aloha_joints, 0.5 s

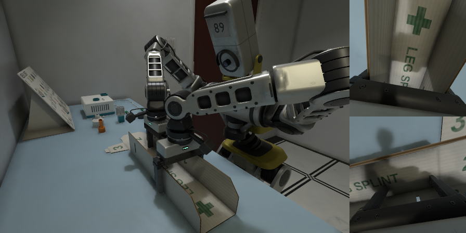R joints 136 9 -129 101 -45 61 -115, 394 -31 14, 1 0 -100, -3 -100 0, 109. L joints 128 32 -124 105 -61 73 -34, 418 137 15, 0 -1 -100, 100 -5 0, 110. Torso joints 241. Base. Camera 664 487 344, -52 -79 -33, -83 55 0
[2.241, 0.561, -2.163, 1.834, -1.058, 1.269, -0.598, 1.00, 2.370, 0.165, -2.256, 1.770, -0.784, 1.063, -2.010, 0.99, 0.241, 0.000, 0.000, 0.000]

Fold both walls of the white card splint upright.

[2.233, 0.561, -2.166, 1.834, -1.065, 1.262, -0.602, 0.87, 2.373, 0.180, -2.251, 1.774, -0.782, 1.078, -2.007, 0.68, 0.240, 0.000, 0.000, 0.000]
